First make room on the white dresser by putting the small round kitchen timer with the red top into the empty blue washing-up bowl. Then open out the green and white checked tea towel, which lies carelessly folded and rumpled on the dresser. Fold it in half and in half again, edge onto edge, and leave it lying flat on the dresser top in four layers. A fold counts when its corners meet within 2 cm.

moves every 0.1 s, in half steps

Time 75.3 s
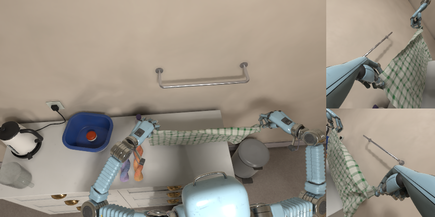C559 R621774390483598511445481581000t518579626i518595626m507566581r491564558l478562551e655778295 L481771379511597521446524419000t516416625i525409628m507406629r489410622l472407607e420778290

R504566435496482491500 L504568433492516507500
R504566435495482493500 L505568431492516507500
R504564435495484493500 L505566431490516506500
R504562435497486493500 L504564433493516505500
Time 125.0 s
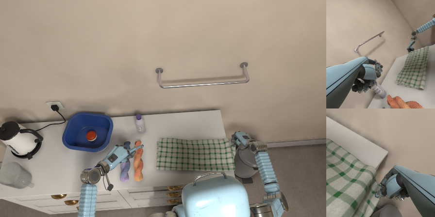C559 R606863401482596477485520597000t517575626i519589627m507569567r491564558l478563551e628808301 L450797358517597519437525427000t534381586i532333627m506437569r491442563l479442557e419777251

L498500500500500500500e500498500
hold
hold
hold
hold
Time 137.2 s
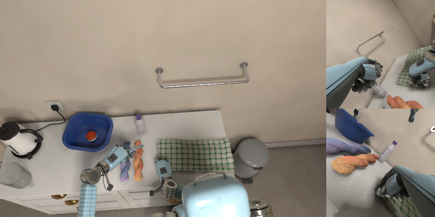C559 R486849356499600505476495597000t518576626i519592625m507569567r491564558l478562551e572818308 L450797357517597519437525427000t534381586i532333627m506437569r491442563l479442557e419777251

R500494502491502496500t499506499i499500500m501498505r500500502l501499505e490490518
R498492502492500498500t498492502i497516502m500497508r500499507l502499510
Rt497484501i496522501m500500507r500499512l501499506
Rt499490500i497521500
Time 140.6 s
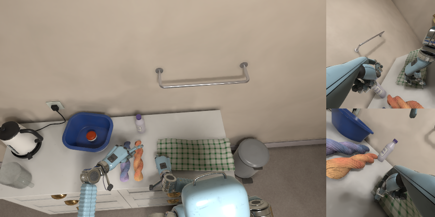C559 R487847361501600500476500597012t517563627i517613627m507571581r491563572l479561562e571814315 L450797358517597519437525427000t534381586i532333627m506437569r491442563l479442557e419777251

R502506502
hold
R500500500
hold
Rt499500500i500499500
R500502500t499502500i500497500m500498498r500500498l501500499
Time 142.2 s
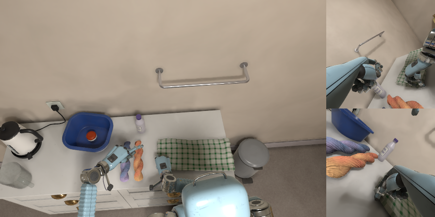C559 R487849361500600500476500597005t517567627i517608626m507570578r491563567l479561559e571814315 L450797357517597519437525427000t534381586i532333627m506437569r491442563l479442557e419777251

Rl501500502
hold
Rt499502500i500498501m500499501r500500501
Rt499507499i501492500m500499499r500500499l501500499
Rt500513498i502485498m501499496r500500496l501500497
Rt500517496i503480495
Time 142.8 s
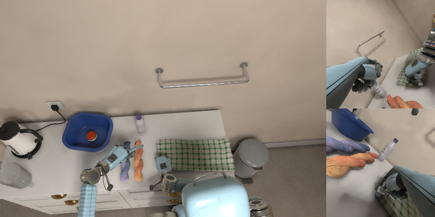C559 R487849361500600500476500597000t517572626i517602626m507569578r491563568l480561559e571814315 L450797357517597519437525427000t534381586i532333627m506437569r491442563l479442557e419777251

Rt500515496i503483496r499500496l501500497
Rt500513494i502487497m500499496r499500496l501500497
R500504500l500500497
R500506500t499513494i502483496m501499496r500500496l500500497
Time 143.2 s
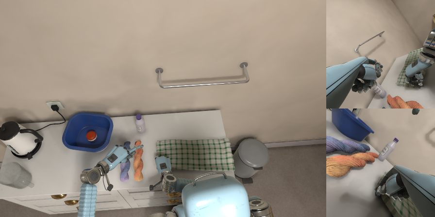C559 R487849361500600500476500597000t519578625i518596624m506568576r491562563l479561555e571814315 L450797357517597519437525427000t534381586i532333627m506437569r491442563l479442557e419777251

Rt498515495m501499496r500500496l500500497
Rt499515495m501499496l500501497
R502508500r499501498
R502510498t499516494m501499496r499502498l500501498
Rt499516493m501499496
Rm501499496
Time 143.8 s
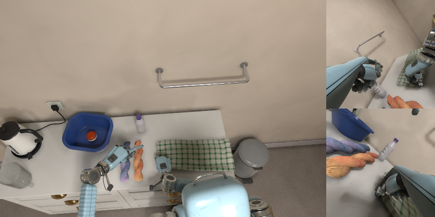C559 R487849361500600500476500597000t518578626i518596625m507570574r490563558l478563551e571814315 L450797357517597519437525427000t534381586i532333627m506437569r491442563l479442557e419777251

R502508500m501499496r500502499
hold
hold
hold
R502510500m500499496
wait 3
Lt500502503m500500501
Rm501499496 Lt499514519i498503501m500498515r500501505l501501501
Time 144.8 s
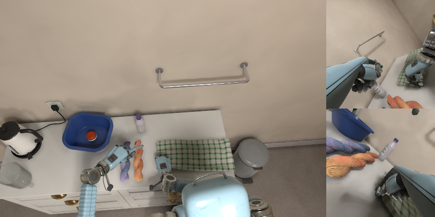C559 R487849361500600500476500597000t518578626i518596625m506570572r490565558l478562551e571814315 L450797357517597519437525427000t534381586i532333627m506438569r491442563l479442557e419777251

Lt493548540i495504500m499477544r499492533l503503519
Lt487577538i494510500m500441556r496454560l500484551
Lt485577521i495507499m500420541r496414553l495437559
Lt488547505i498506500r499418526l493402526
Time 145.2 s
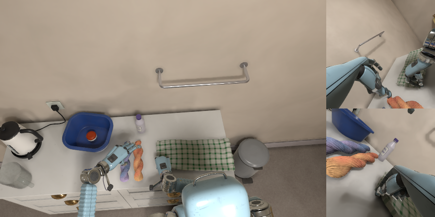C559 R487849361500600500476500597000t518578626i518596625m507570572r490565558l478562551e571814315 L450797357517597519437525427087t521460629i525343627m506371631r487382628l479406619e419777251

Lt493524498i499502500l496425498
Lt497511497m500482497r502482496l496465486
Lt499508498r501489497l499488492
Lr500492498
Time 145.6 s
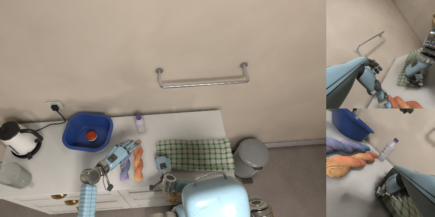C559 R487849361500600500476500597000t518578626i518596625m507570572r490565558l478562551e571814315 L450797357517597519437526427108t516476627i525345628m506347628r489349624l473349607e419777251

Lt500502499
R504508501 Lt500500499i500502500m500502500r500501499l499500500
R508502502500500500500 Lt500483501i500512500m500512500r500512500l500514502
R514490503500500502500 Lt500478501
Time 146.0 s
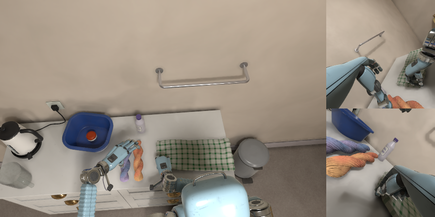C559 R488849361500600499476501597000t518578626i518596625m507570572r490565558l478562551e572815315 L450797357517597519437526427100t516469628i525353628m506352628r489352623l473355608e419777251

R526468504498500508500 Lt500491500i500511500m500511500r500512500l500511500
R538446504497498512500 Lt500493500i500511500m500512500r500512500
R545434508497498514500 Lt500497500i500511500m500511500r500510500l500504499
R547432508495498515500e550496513 Li500504500m500505500r500505500
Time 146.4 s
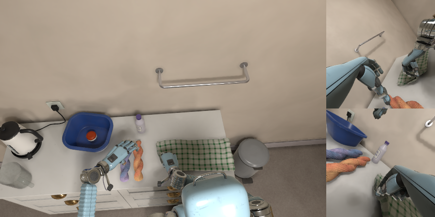C559 R495837362490599497475500597000t518578626i518596625m507570572r490565558l478562551e580815316 L450797357517597519437526427077t516460628i525366628m506366627r489366623l472363606e419777251

R547430508495498515500e548494515 Lt500495499i500503500m500503500r500502500
R549428509495498515500e543492511 Lt500497500
R547426508495498515500e539492511 L502500498498500498500t500500499i500501500m500501500
R547426508497498516500e534490512 L506500499495498493500i500501500
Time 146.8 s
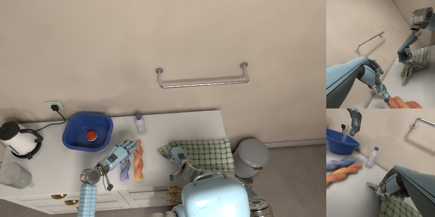C559 R505821364479597493473501596000t518578626i518596625m507570572r490565558l478562551e590814318 L450797357518597518437526426073t516457628i525367628m506368627r489367623l472364606e419777251

R547426510497498516500e532488513 L512500503493494486500t500499500i500501500m500501500
R546424512495498513500 L520500504488492479500t500499500m501500500
R546422512495498513500 L524500503485492474500t500499500
R548422513495498515500 L524502503482490471500
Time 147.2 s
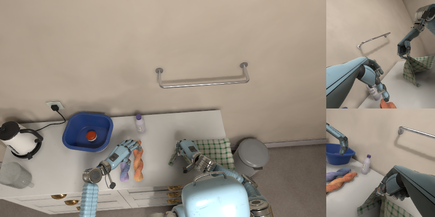C559 R515804366468594490472501596000t518578626i518596625m507570572r490565558l478562551e596811322 L455797358534594510446528420070t516455628i525368628m507368627r489367623l472364606e419778252

R548420513495498515500 L525502506482490469500
R546418512497498514500 L528502504482490469500
R544418514497500514500 L526502504482490469500
R544420514495500515500 L526502504484490470500
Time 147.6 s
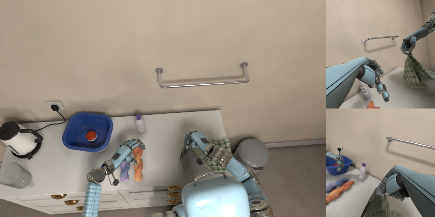C559 R524788369459590487471500596000t518578626i518596625m507570572r490565558l478562551e599806327 L461797358552586502458528414070t516455628i525368628m507368627r489367623l472364606e420780253

R546420514495498515500e535456538 L526502504484490470500e504506499
R546420514495498515500e568434544 L528502502482490469500
R546418514495498515500e582424538 L528504502482490469500
R546418514495498515500e566434527 L526504502482490469500
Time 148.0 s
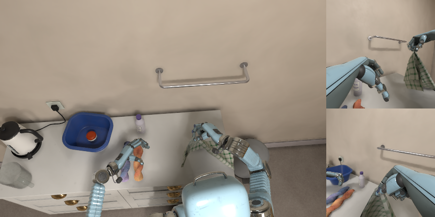C559 R534768372448583482469501595000t518578626i518596625m507570572r490565558l478562551e611794335 L469797359572569496473523407070t516455628i525368628m507368627r489367623l472364606e421782253

R545422512497498514500e553444518 L526504502482490469500
R541428511497498514500m500500496e547450510 L526506502482490469500
R531444509497498512500e529464506 L528504502482490469500
R521464507498498508500 L528504502482490469500
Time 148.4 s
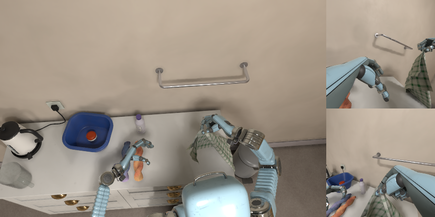C559 R542753374441578480468500595000t518578626i518596625m507570571r490565558l478562551e621783338 L476797359587549494484515402070t516455628i525368628m507368627r489367623l472364606e423784252

R510482502m501499496 L528506502482488471500
R502492500 L526506502484488472500
L527504500484490472500
L527504500486492472500
